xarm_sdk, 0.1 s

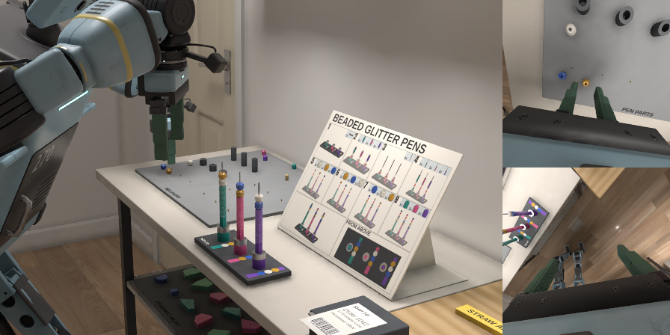R 424 -288 1134, 0 0 -100, 0 -100 0, 110. L 230 539 857, 1 0 -100, 58 -82 0, 31. Base. Camera 688 -1443 1454, -11 95 -30, 99 11 0
right.set_servo_cartesian([424.4, -288.4, 1133.6, -179.8, -0.1, 0.0])
right.set_gripper_position(850)
left.set_servo_cartesian([229.7, 539.2, 857.0, 180.0, -0.5, 35.4])
left.set_gripper_position(238)
base.move(0.0, 0.0, 0.0)

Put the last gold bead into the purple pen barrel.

left.set_servo_cartesian([229.7, 539.2, 848.0, 180.0, -0.5, 35.4])
